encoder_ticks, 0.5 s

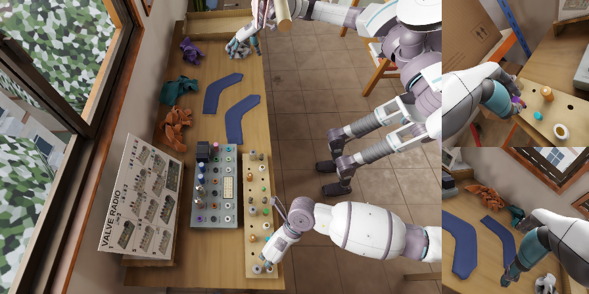R joints 87 58 -39 119 -123 92 -135, 708 -295 1052, 0 0 -100, 100 0 0, 119, tips 21 -14 152, 30 130 154, 6 130 155. L joints 126 80 -108 103 50 -71 86, 697 625 885, 1 0 -100, -61 -79 0, 15, tips 22 -40 153, 34 -75 154, 9 -75 155. Torso joints 398. Base. Camera 817 735 1867, 4 -51 -86, -100 4 -7
3042,2710,1604,3404,647,3096,509,119,21,-14,152,30,130,154,6,130,155,3480,2961,823,3216,2620,1238,3022,15,22,-40,153,34,-75,154,9,-75,155,398,0,0,2048

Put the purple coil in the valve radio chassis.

3041,2710,1603,3404,646,3095,509,119,21,-14,152,30,130,154,6,130,155,3527,2856,851,3135,2681,1187,2975,0,22,-50,151,33,-72,153,9,-70,153,399,0,0,2048
